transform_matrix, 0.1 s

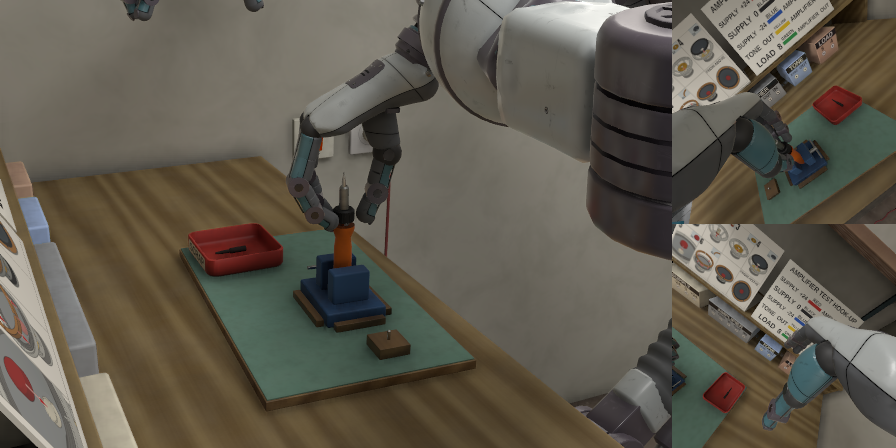R 535 -450 315, 0 0 -100, 100 0 0, 119, tips 21 -14 152, 30 130 154, 6 130 155. L 485 -203 127, -1 0 -100, -94 33 0, 21, tips 21 -37 153, 34 -79 155, 9 -79 154. Camera 963 510 451, -51 -78 -37, -84 54 2
right matrix: 0.000 1.000 0.000 0.535 1.000 0.000 0.000 -0.450 0.000 0.000 -1.000 0.315; gripper: 0.119; thumb: 0.021 -0.014 0.152; index: 0.030 0.130 0.154; middle: 0.006 0.130 0.155
left matrix: -0.328 -0.945 -0.005 0.485 -0.945 0.328 0.000 -0.203 0.002 0.005 -1.000 0.127; gripper: 0.021; thumb: 0.021 -0.037 0.153; index: 0.034 -0.079 0.155; middle: 0.009 -0.079 0.154

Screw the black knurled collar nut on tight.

left matrix: -0.369 -0.929 -0.005 0.485 -0.929 0.369 0.000 -0.203 0.002 0.005 -1.000 0.127; gripper: 0.013; thumb: 0.021 -0.041 0.153; index: 0.034 -0.074 0.155; middle: 0.009 -0.074 0.154
